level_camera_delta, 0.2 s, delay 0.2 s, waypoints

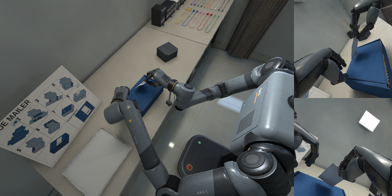R -21 588 503, -66 62 42, -44 -77 46, 0, tips 17 34 122, 23 46 123, 6 46 124, -13 48 121. L -135 641 430, -1 92 39, 3 39 -92, 21, tips 17 -28 124, 25 -66 125, 6 -65 125, -14 -66 121. Base. Camera 1565, -3 84 55, 100 4 0

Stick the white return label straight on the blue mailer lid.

R500523498512497492501t501509497i500496498m500497498r500501500 L506499505477521505501t500500501i500500500r500500500 B500500500
